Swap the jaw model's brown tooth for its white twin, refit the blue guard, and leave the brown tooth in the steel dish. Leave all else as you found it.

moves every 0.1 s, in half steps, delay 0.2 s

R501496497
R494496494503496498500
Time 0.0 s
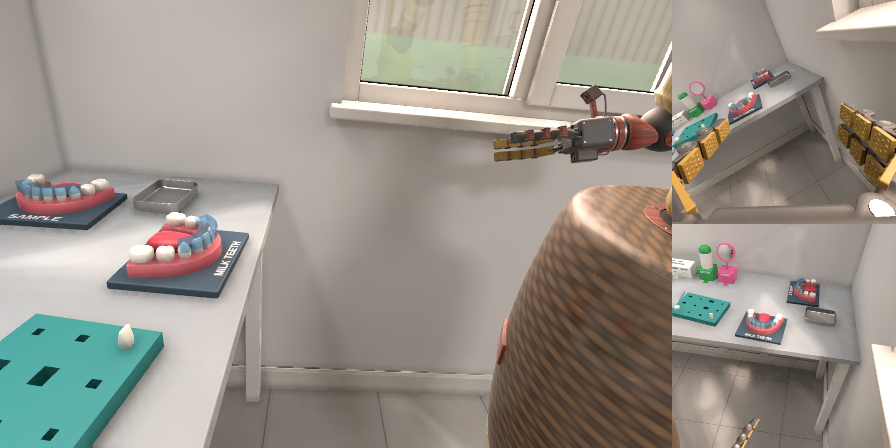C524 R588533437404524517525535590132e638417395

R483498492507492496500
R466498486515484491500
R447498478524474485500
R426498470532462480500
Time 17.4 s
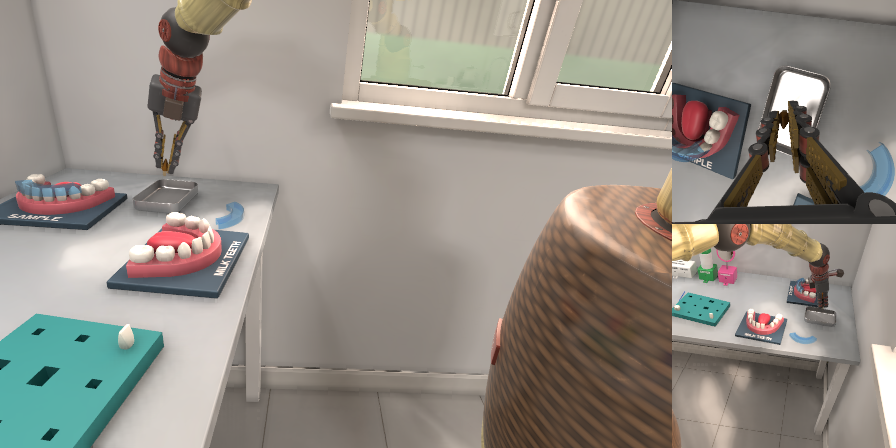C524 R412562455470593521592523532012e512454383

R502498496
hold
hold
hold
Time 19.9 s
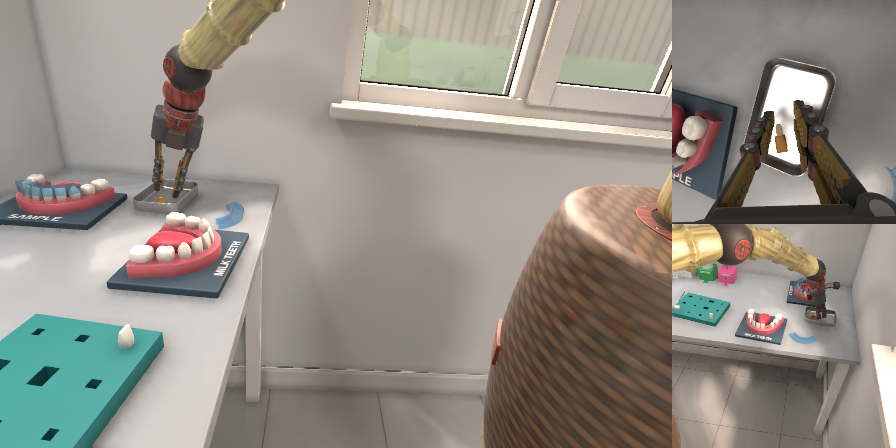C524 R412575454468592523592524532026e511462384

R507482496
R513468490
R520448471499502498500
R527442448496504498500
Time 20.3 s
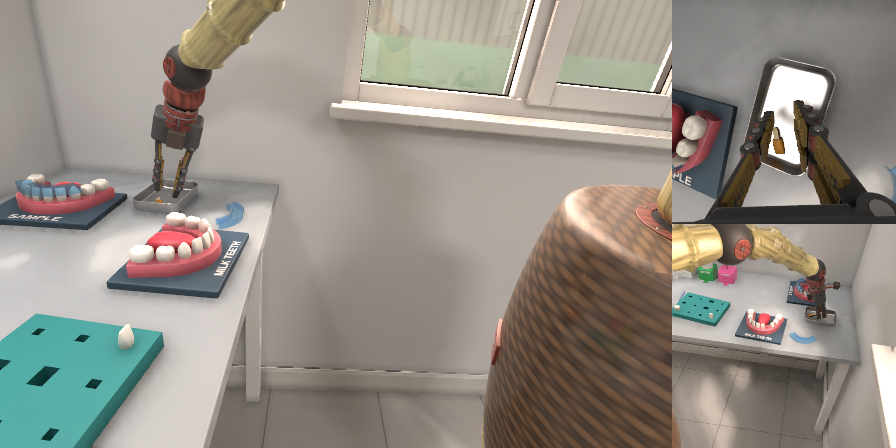C524 R413575454468592523592524532026e511461384

R529444424495506499500
R531458404493508500500
R531470393491508501500
R531478390491508501500
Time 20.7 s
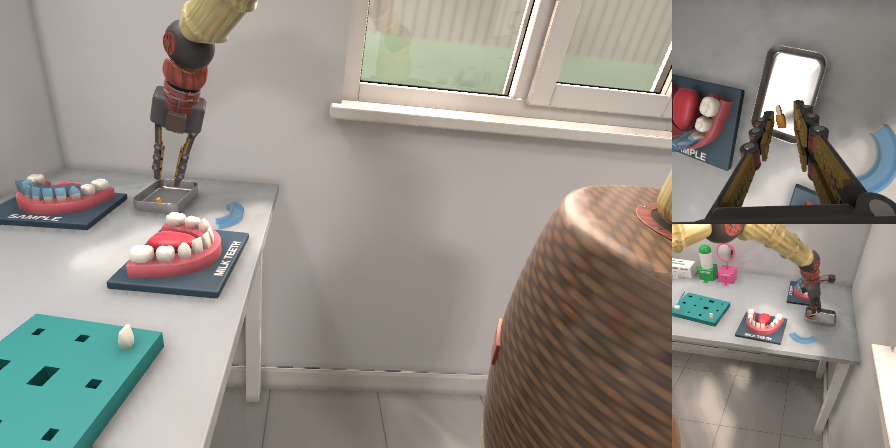C524 R417564444469592522593525529026e514445379

R531486390492508502500
R533492389492508502500
R533496389492508502500
R531496390490508503500
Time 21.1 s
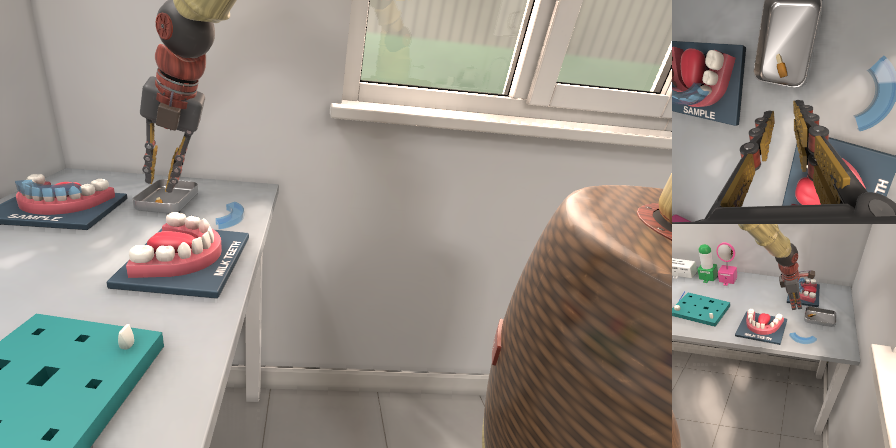C524 R424560422468593519594528522026e518430368

R533498389489508502500
R533498389489508502500
R533496389491508501500
R532496391490508499500
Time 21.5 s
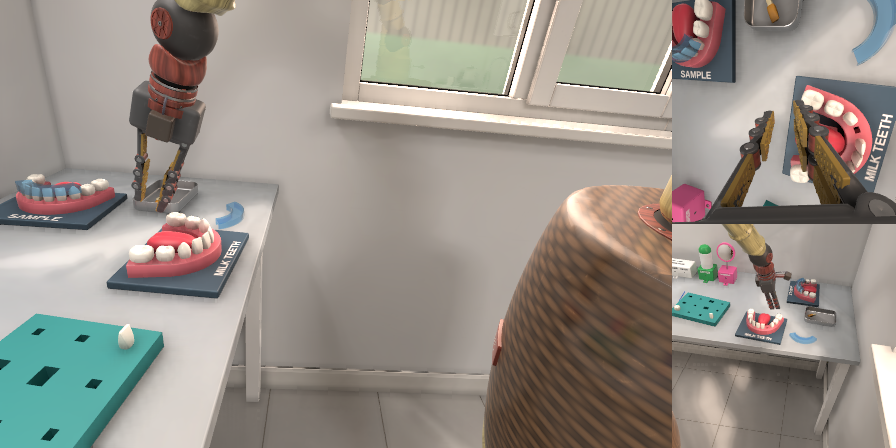C524 R430560399467593516594531515026e521421357

R532498391489508497500
R532498391488510496500
R534500390487510489500
R534500390485508483500
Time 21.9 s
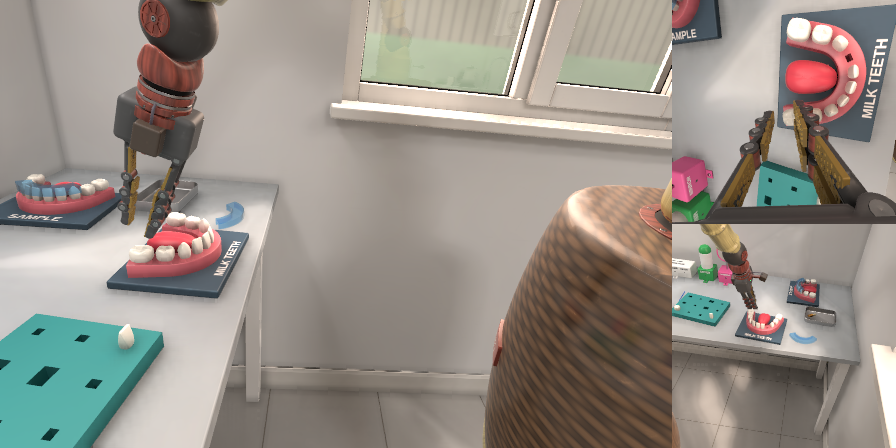C524 R437560375468594512595532507026e524415346

R534502390487508478500
R533504393488510472500
R531506401490510468500
R526508416490508468500
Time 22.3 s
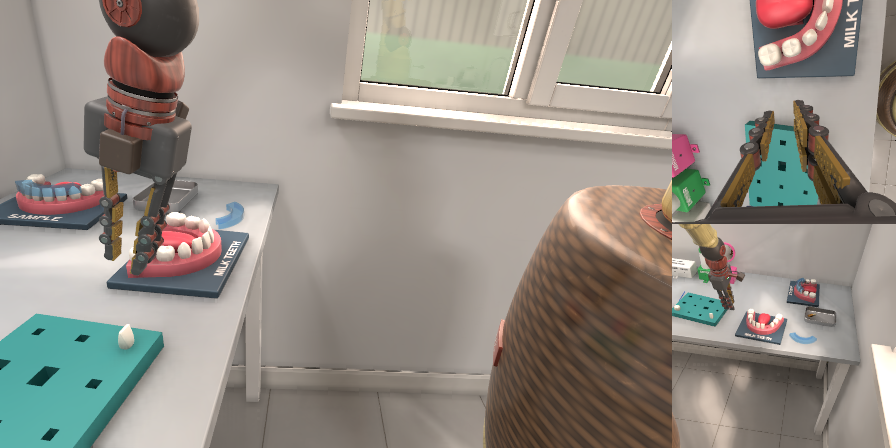C524 R443560352478597505598522498026e524412336

R519510446494504478500
R512510474497502488500
R505504492
R503498498
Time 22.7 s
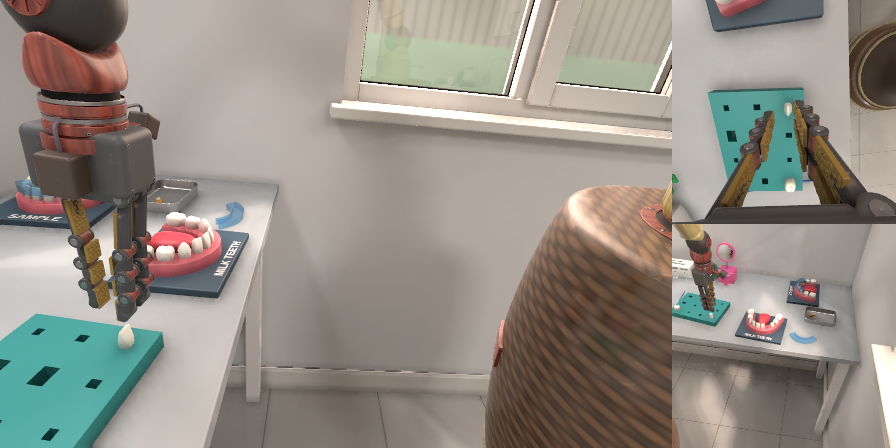C524 R449563335498600501600502491026e519414328

R503496501
hold
hold
hold
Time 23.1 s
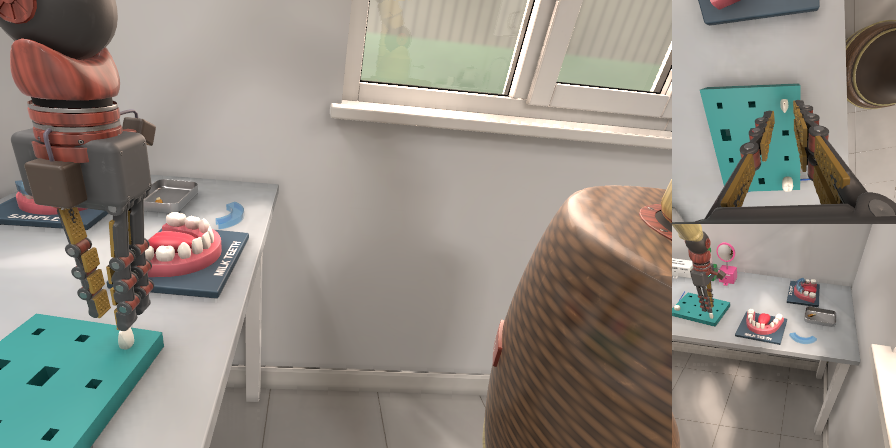C524 R449564334500600501600500491026e518415328

R502498503
hold
R502496503
hold
hold
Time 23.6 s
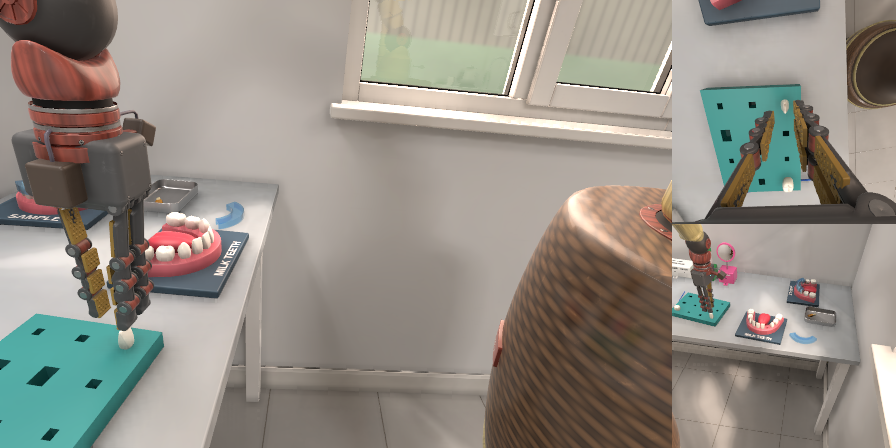C524 R449564334500600501600500491026e518415328

hold
R504506502
R505516504497500499500
R506528506
R506534506
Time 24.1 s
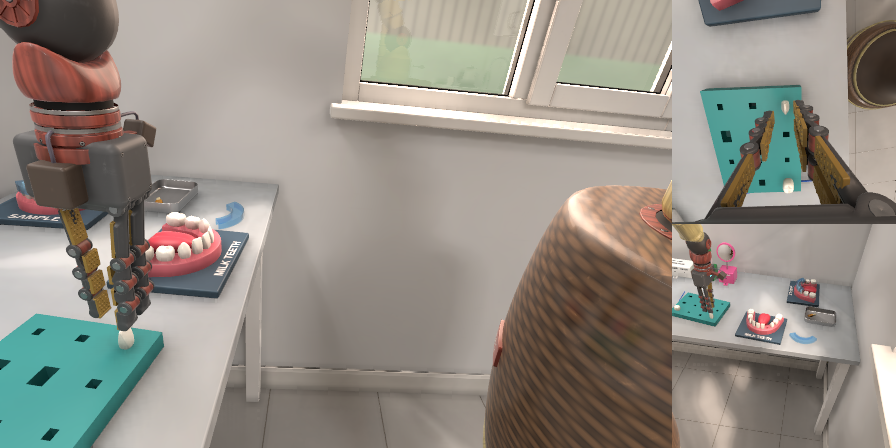C524 R449565334500600501600500491026e518416328

R507532503
R503524501501500502482
R502514499
R503508501
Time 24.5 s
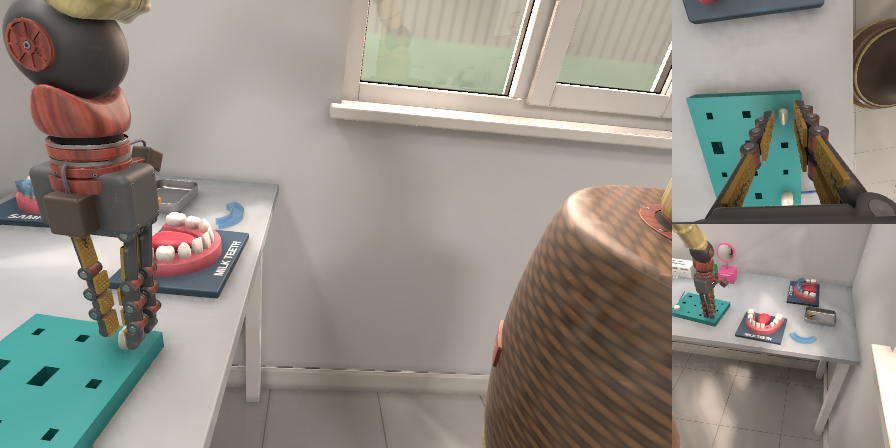C524 R449572335501600499600499491026e515420329

hold
hold
hold
hold
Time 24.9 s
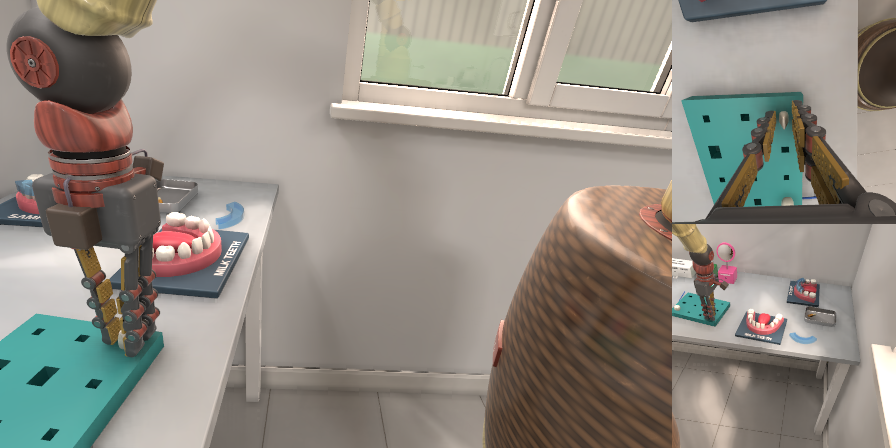C524 R449574335500600500600500491018e514422329

hold
hold
R503488501498500501496
R503476501498500501504
R501458506499500503500
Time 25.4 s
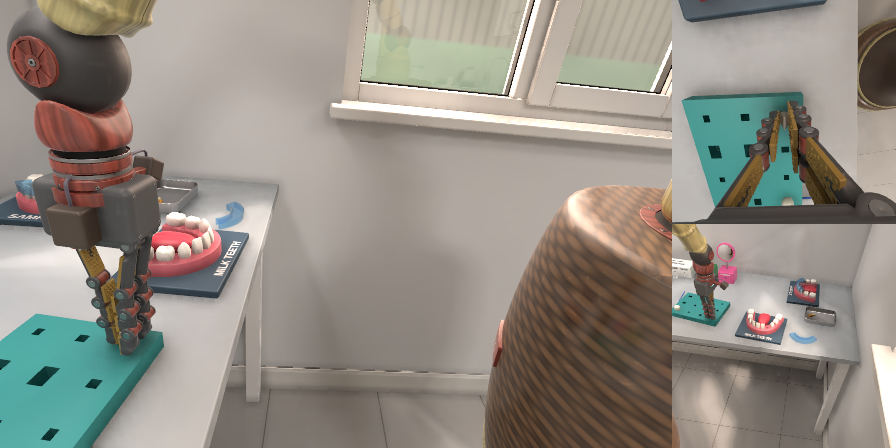C524 R449574335500600500600500491011e514422329

R502444515502496508500
R503436531503492517500
R504434549506488525500
R504442565509484530500
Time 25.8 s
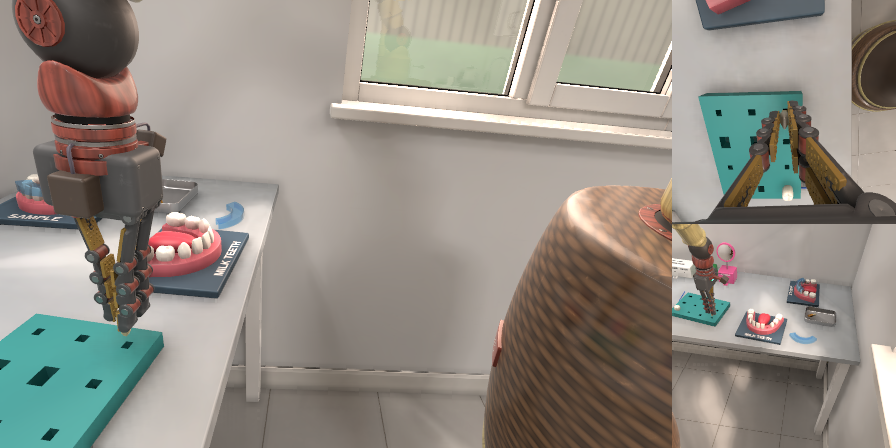C524 R449566337496600500600504493011e518417330

R505456574511482530500
R505474586515478524500
R504486596516476518500
R505496605517474508500
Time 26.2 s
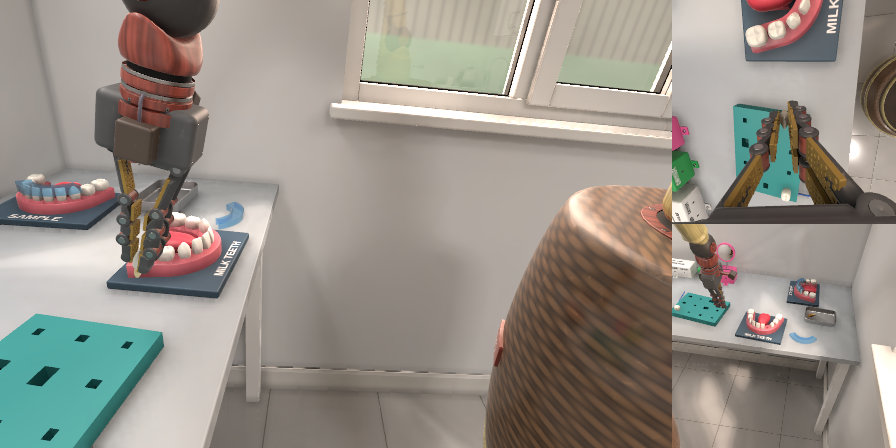C524 R450555351475597505597525506011e530406334

R508498610517474501500
R509498611514474492500
R510498606508474483500
R510500594503476475500
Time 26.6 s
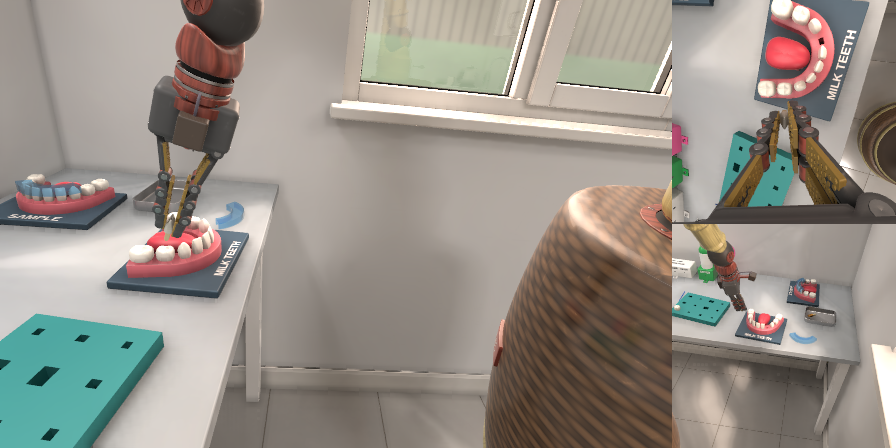C524 R451555373469594510592528527011e533406343

R509504581497480469500
R509508569492482467500
R507512559489484470500
R506526541491488477500
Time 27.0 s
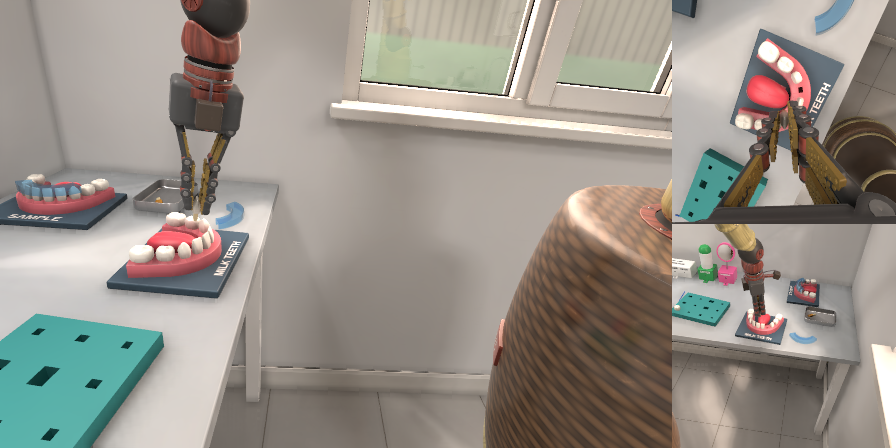C524 R452556392486599506590511542011e529411354

R506538525494494487500
R505538509499498494500
R503522501
R503510498501500502500
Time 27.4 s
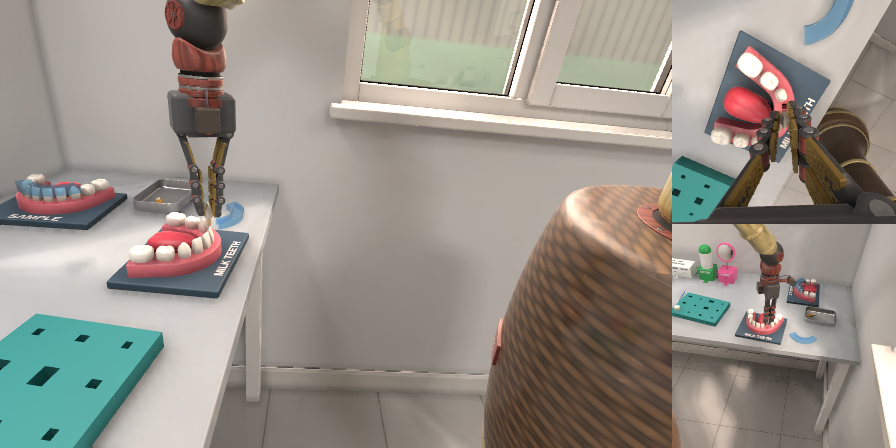C524 R453563400500600499588500548011e522421363

hold
hold
R500496500
hold
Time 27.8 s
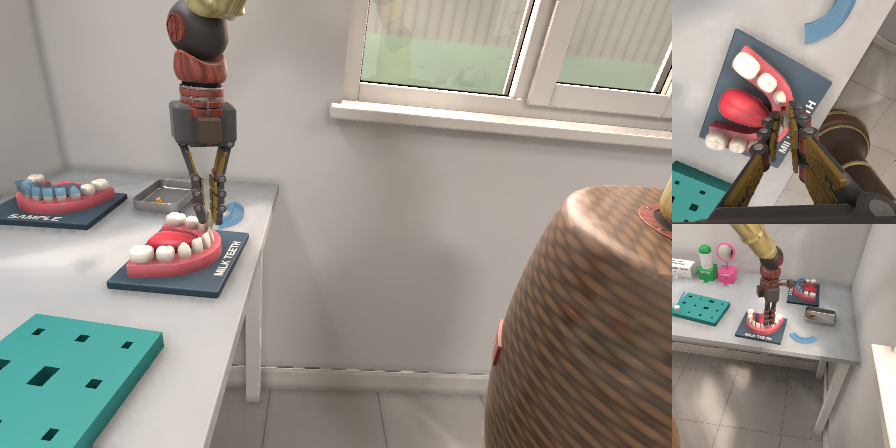C524 R453565400500600499587500549011e521424364

hold
hold
R502496499
hold
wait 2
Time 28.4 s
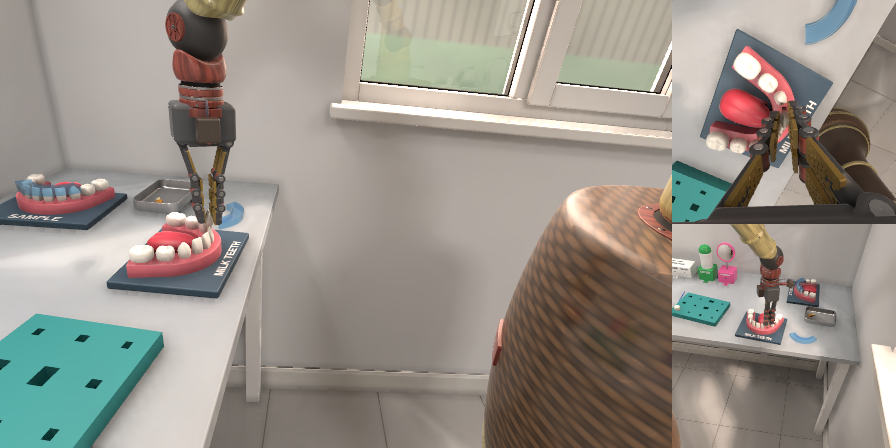C524 R453565399500600499587500548011e521424364

R503498501500498500500
R503502501
R501506502
R501508502
R503508501
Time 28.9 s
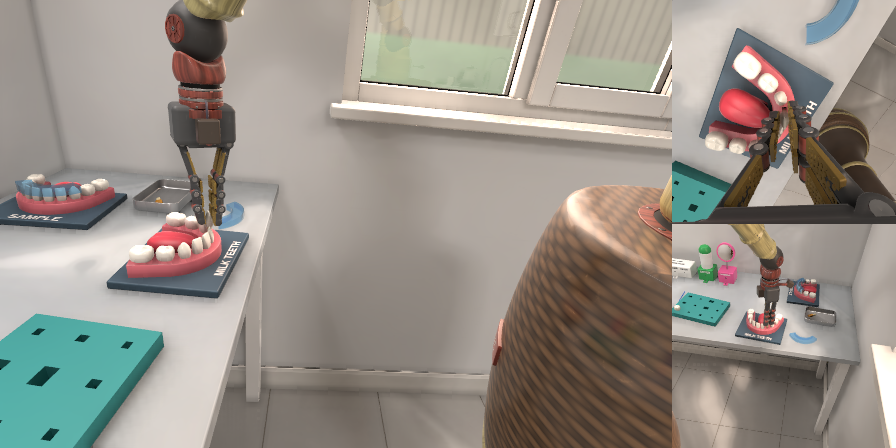C524 R453566399500600499587500549011e520424364

R503506498503500501500
R502506499
R502506499
R503508501
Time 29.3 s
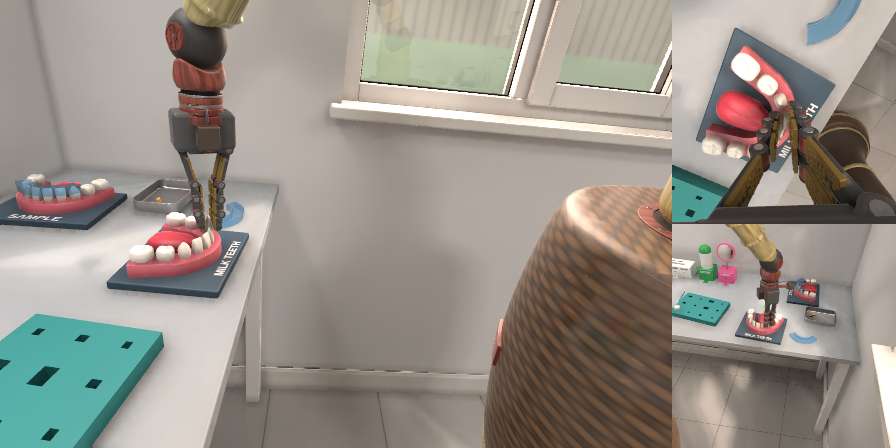C524 R453568400500600500587500549011e520425364

R503508501
R503508501
R503508501
R503504501
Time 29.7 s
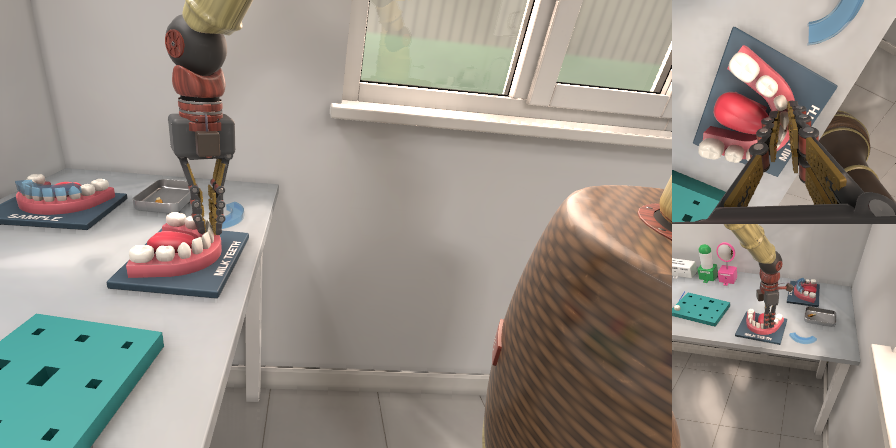C524 R453570400500600500587500549011e519427364

R503496501
hold
hold
hold
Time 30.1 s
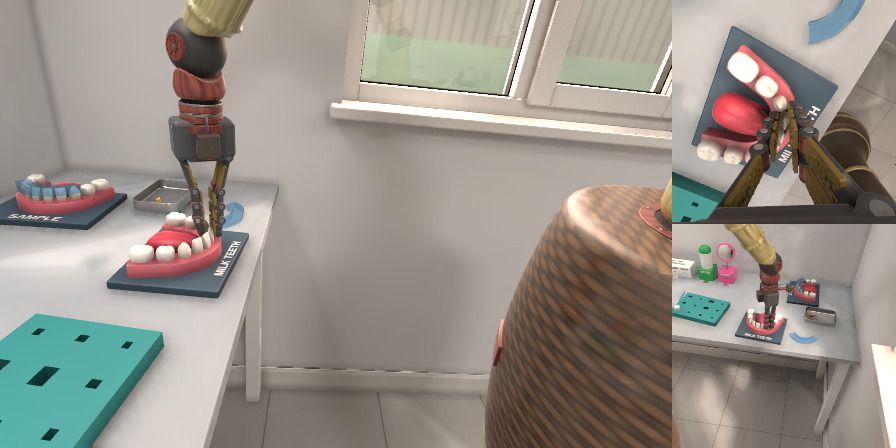C524 R453571400500600500587500549011e518428364

hold
hold
R502496499500500500512
hold
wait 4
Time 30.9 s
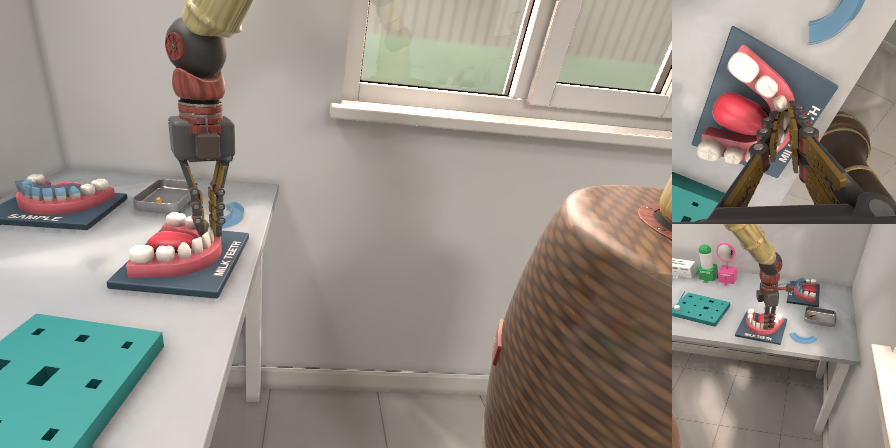C524 R453571400500600500587500549012e519427364

R503496501
R503486501
R504472502499500503517
R502458508501502506500
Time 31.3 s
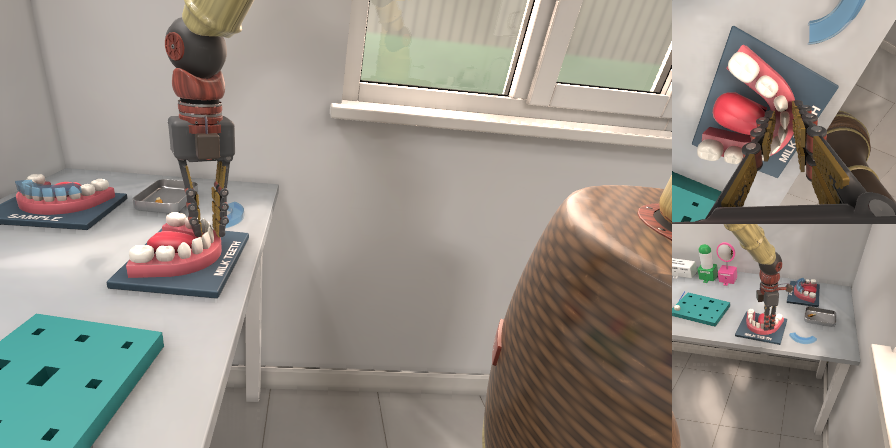C524 R452571400500600500587500549023e519427364

R503456517505506511500
R503464531510512520500
R503476543513516525500
R505486558513522525500
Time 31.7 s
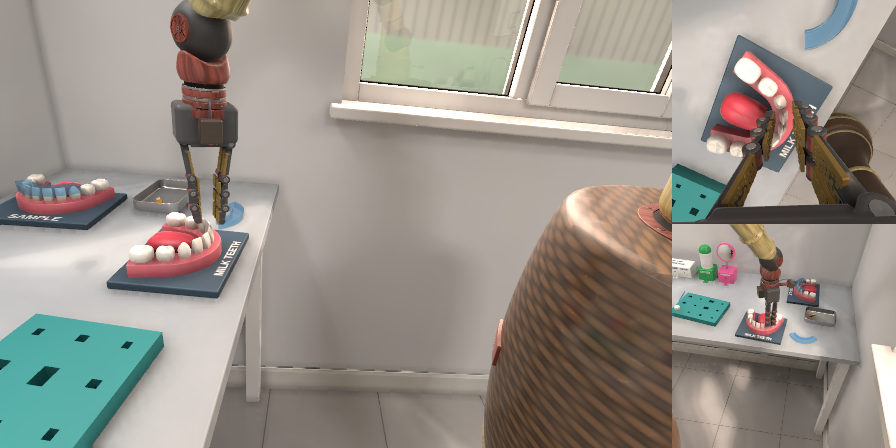C524 R452564401496600502588503548024e522422363

R505490570510526524500
R505496581505530516500
R505496588500534507500
R505500586492532495500
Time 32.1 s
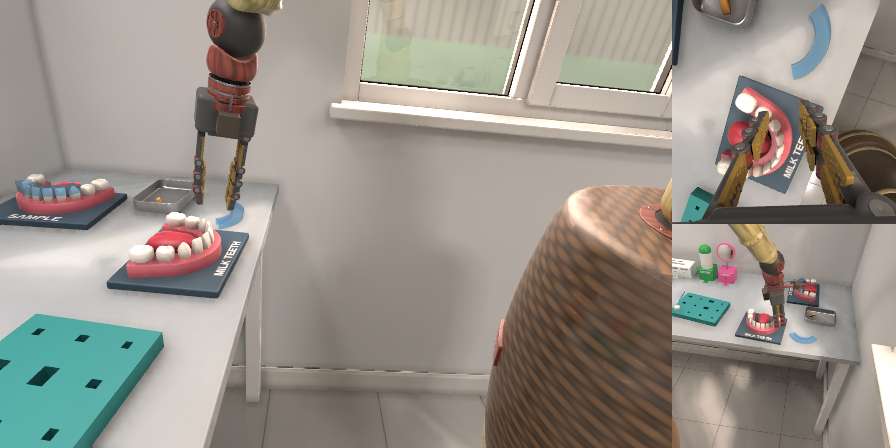C524 R453561413479597512593515535040e529418366

R508504575486528488500
R507508561481524481500
R508516549481520476500
R506528534485514479500
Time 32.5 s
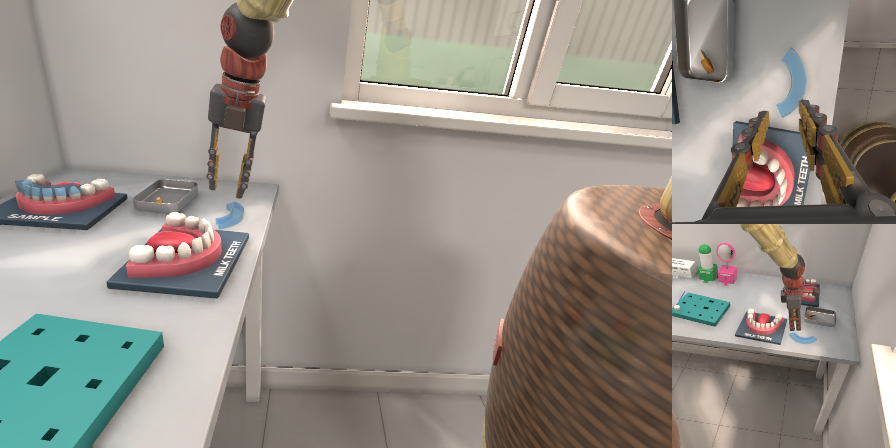C524 R454562430484598511598515512040e528424375

R505536520489510486500
R504532507496506493500
R503522501499502498500
R501508497
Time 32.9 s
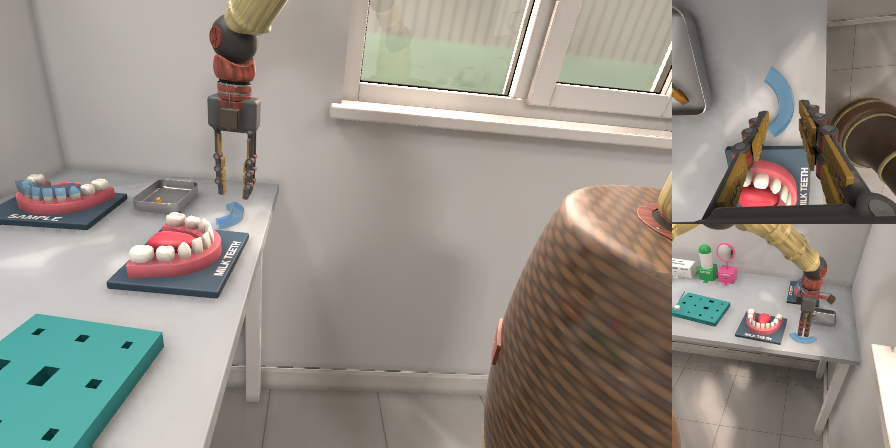C524 R455568439499600500600501500040e523437384

hold
hold
hold
hold
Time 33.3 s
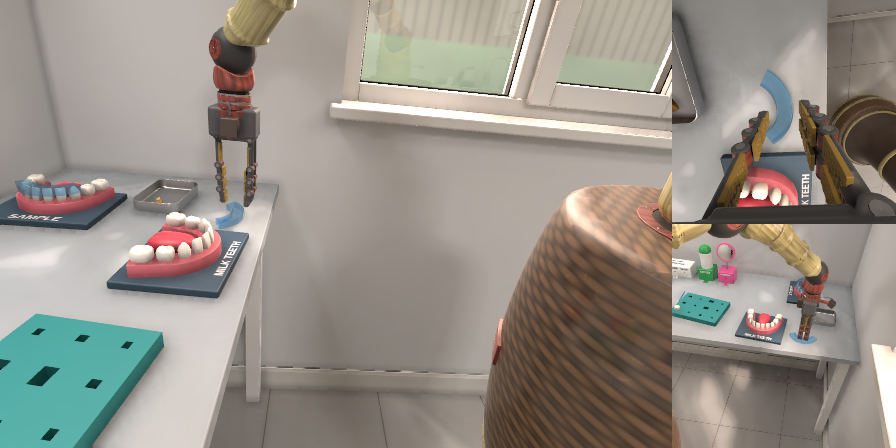C524 R455571439500600499600500499040e522440385

hold
R502496496
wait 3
R501502497
R502512499502502499500
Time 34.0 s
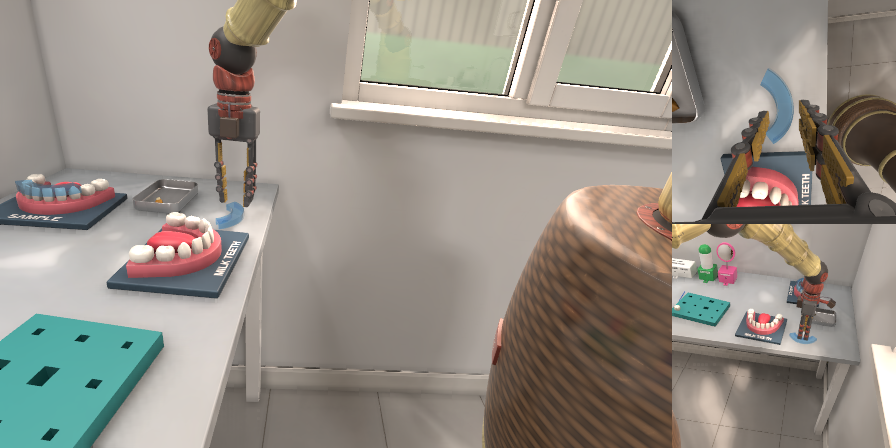C524 R455571439500600499600500499040e522440385

R503522498502504499500
R503526498
R503526498
R503522498502502499482
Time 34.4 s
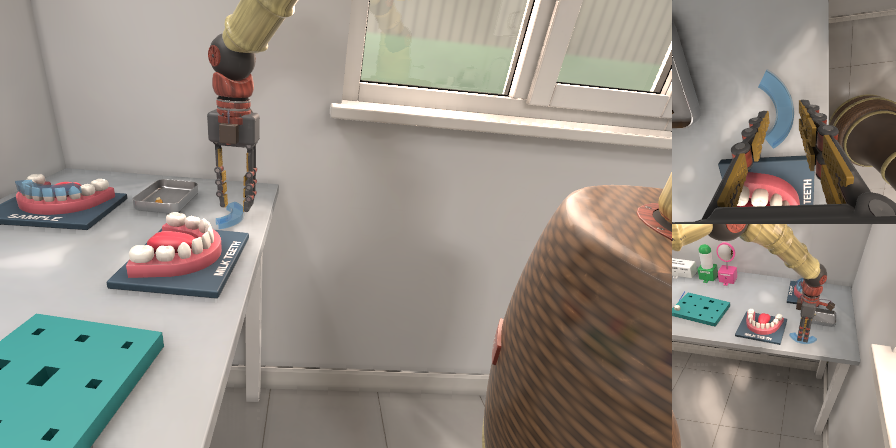C524 R455575439500600500600500497040e521442385

R502512499
R501506497501500502500
hold
hold
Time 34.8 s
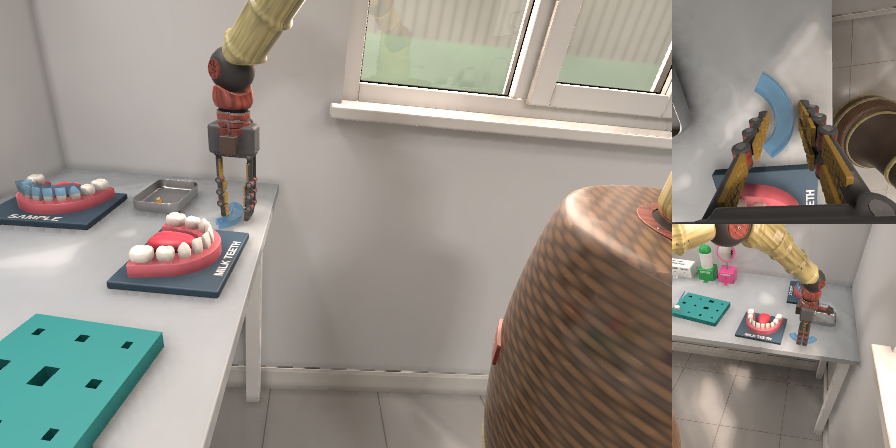C524 R455580439501600500600499496037e520446386

hold
hold
R502496499500500500495
hold
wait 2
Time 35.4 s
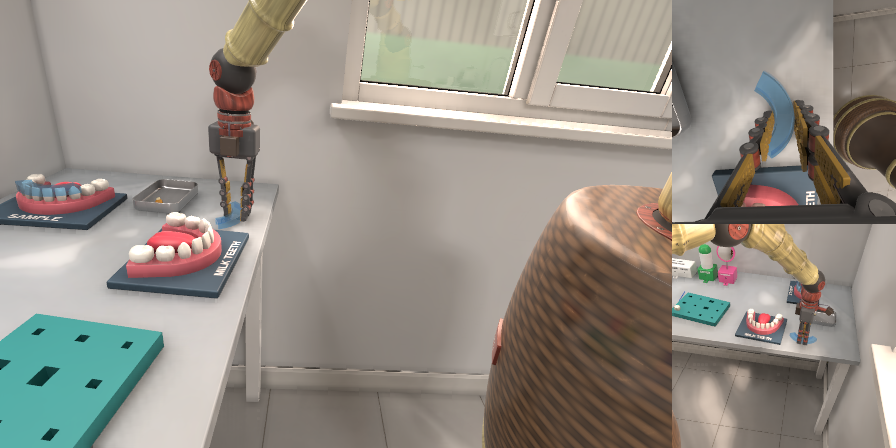C524 R455580439500600500600500497026e520446386

R502482496
R502464496
R501438495502500503500
R500422488506500506500
R499418475511500514500
